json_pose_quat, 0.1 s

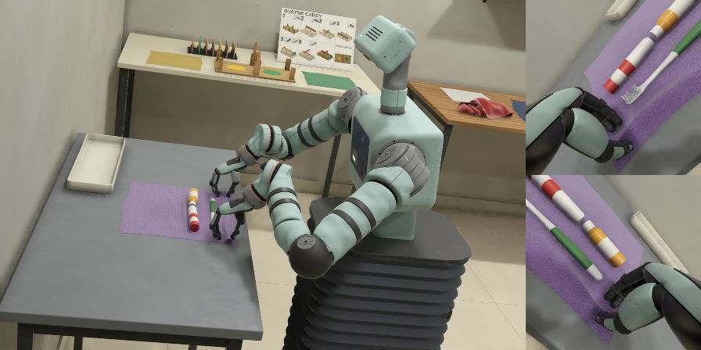R 429 -130 12, 0 0 -100, 100 0 0, 16, tips 13 26 104, 18 55 105, 4 54 105. L 429 115 12, 0 0 -100, -100 0 0, 22, tips 13 -21 104, 17 -56 106, 3 -56 105. Base. Camera 583 1605 811, -13 -91 -38, -98 8 16
{"right": {"position": [0.429, -0.130, 0.012], "rotation": [0.002, 0.708, 0.706, 0.000], "gripper": 0.016, "thumb": [0.013, 0.026, 0.104], "index": [0.018, 0.055, 0.105], "middle": [0.004, 0.054, 0.105]}, "left": {"position": [0.429, 0.115, 0.012], "rotation": [0.000, -0.708, 0.707, -0.002], "gripper": 0.022, "thumb": [0.013, -0.021, 0.104], "index": [0.017, -0.056, 0.106], "middle": [0.003, -0.056, 0.105]}, "base": [0.000, 0.000, 0.000]}

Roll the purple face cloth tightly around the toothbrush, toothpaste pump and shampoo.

{"right": {"position": [0.423, -0.131, 0.010], "rotation": [0.000, 0.708, 0.706, -0.002], "gripper": 0.009, "thumb": [0.013, 0.029, 0.104], "index": [0.018, 0.049, 0.105], "middle": [0.004, 0.049, 0.105]}, "left": {"position": [0.423, 0.116, 0.010], "rotation": [-0.002, -0.708, 0.707, 0.001], "gripper": 0.014, "thumb": [0.012, -0.023, 0.104], "index": [0.017, -0.050, 0.106], "middle": [0.003, -0.051, 0.105]}}
